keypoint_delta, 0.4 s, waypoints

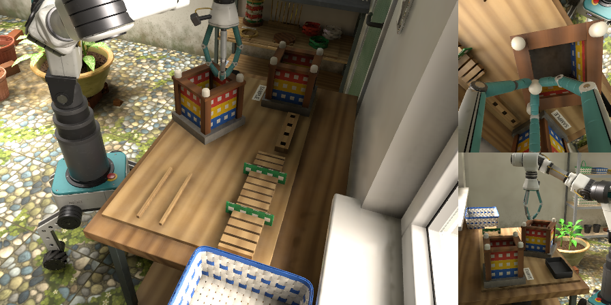R 2 495 889, 1 100 -1, -5 1 100, 15, tips 0 -12 198, 12 7 199, -13 8 199. Base. Camera 1481, 3 67 75, 100 -5 0

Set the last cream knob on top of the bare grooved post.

R469497616498499515500499486t500517494i477488490m526485488 B500500500
